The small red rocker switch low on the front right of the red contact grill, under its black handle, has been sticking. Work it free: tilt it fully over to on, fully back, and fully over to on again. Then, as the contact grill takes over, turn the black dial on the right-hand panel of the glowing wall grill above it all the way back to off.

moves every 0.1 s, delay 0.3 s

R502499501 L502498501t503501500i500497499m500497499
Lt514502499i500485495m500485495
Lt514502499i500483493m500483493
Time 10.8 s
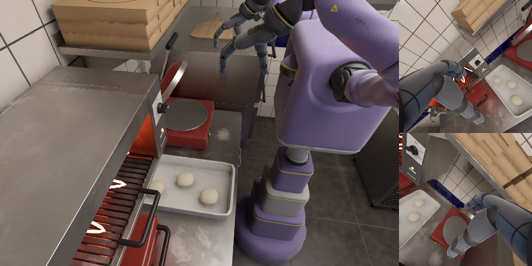C543 R527595479501600500401501517083t517489604i526592607m507592607e570572547 L525570385500600500599500483083t517511604i526408607m507408607e606559347

L502499502t513501499i500484493m500484493
Lt512500499i500485491m500485491
Lt513500497i500487491m500487491
Lt514500497i500489492m500489492
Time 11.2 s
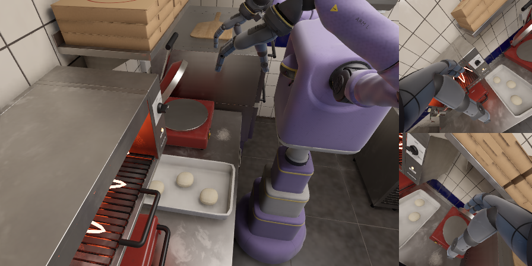C543 R527595479501600500401501517083t517489604i526592607m507592607e570572547 L525570385500600500599500483083t529512604i526394601m507394601e606559347

Lt512500497i500493495m500493495
Lt510500497i500495496m500495496
Lt511499496i500496496m500496496
Lt513499494i500496496m500496496
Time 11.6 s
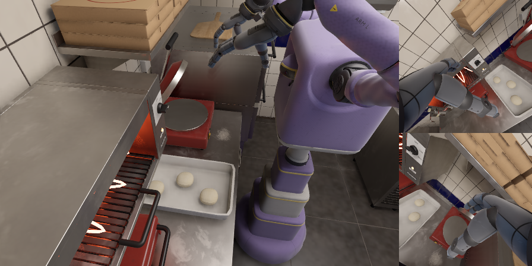C543 R527595479501600500401501517083t517489604i526592607m507592607e570572547 L525570385500600500599500483083t545513601i526378591m507378591e606559347

Lt512498494
Lt510498495
Lt507498497i500498499m500498499
Lt506499497i500498498m500498498
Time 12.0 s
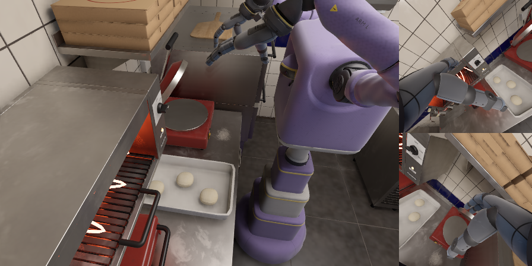C543 R527595479501600500401501517083t517489604i526592607m507592607e570572547 L525570385500600500599500483083t560512595i526373587m507373587e606559347

Lt508499495i500499499m500499499
L504497502t510498493
Lt511497492
Lt511496492
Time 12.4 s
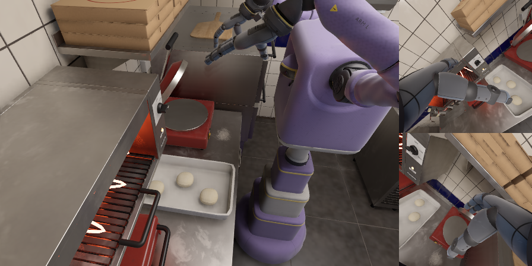C543 R527595479501600500401501517083t517489604i526592607m507592607e570572547 L525570385500600500599500483083t570509590i526371585m507371585e606559347

Lt510496491
Lt510496490
Lt509496490
R502500502 L502500502t508496491
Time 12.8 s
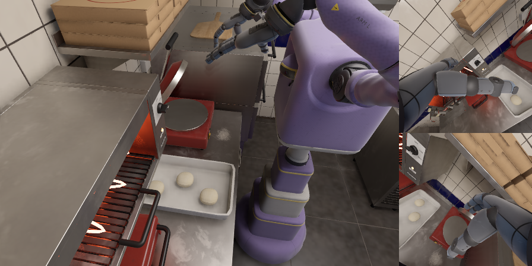C543 R527595479501600500401501517083t517489604i526592607m507592607e570572547 L526569385500600500599500483083t583506580i526370585m507370585e607558347

R502503502e498509499 L502503502t507496490e500503501
R502507501e497516497 L502506501t505497493e500507501
R502511501e497520497 L502510501e500511501
R501513501e498522498 L502514501e500515501
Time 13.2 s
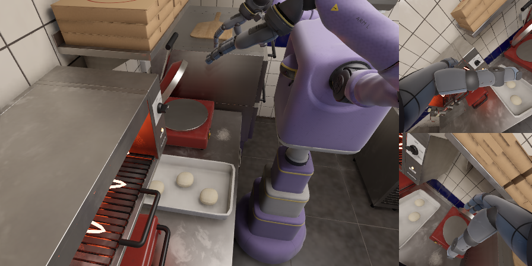C543 R527596480500600500401500517083t517489604i526592607m507592607e569573547 L526570386500600500599500483083t595500567i526370585m507370585e607559347

R502518501e498525497 L502517502e499518501
R502521501e497528498 L502520502e499520500
R502524501e497530499 L502523501e500522499
R502524501e497529498 L502524501e500523499
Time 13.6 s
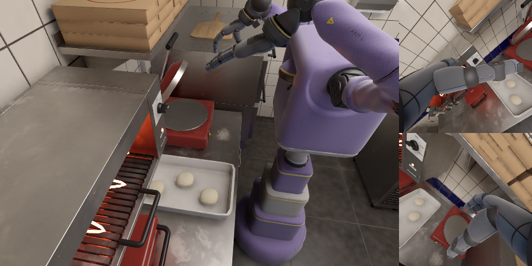C543 R527601479501600500401501517083t517489604i526592607m507592607e568580546 L526576386500600500599500483083t598499563i526370585m507370585e607563347

R502522501e498528498 L502522501e499522500
R502521501e498526498 L502521501e499522500
R502521502e498526499 L502520501e499521500
R502520502e498525499 L502519502e499520500
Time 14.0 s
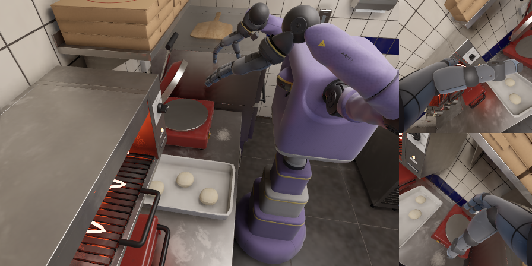C543 R527612479501600500401501517083t517489604i526592607m507592607e567593546 L526587386500600500599500483083t598498563i526370585m507370585e607573347

R501518501e498523498 L502517502e499519501
R501519501e498523498 L502519501e499520501
R502520501e498525498 L502520501e499521500
R502519501e498524498 L502519501e498521500
